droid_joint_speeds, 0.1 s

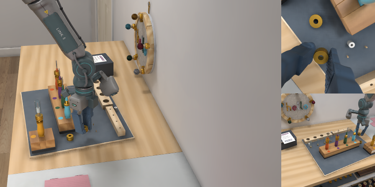R joints -7 47 105 0 28 41, 567 62 61, 1 0 -100, 56 83 0, 24. Torso joints 249. Base. Camera 625 -1000 822, 11 86 -51, 99 -10 4

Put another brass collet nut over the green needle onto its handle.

[-0.04, -0.37, 0.09, 0.01, 0.26, -1.02, 1.00, 0.000, 0.000, 0.000, 0.00]
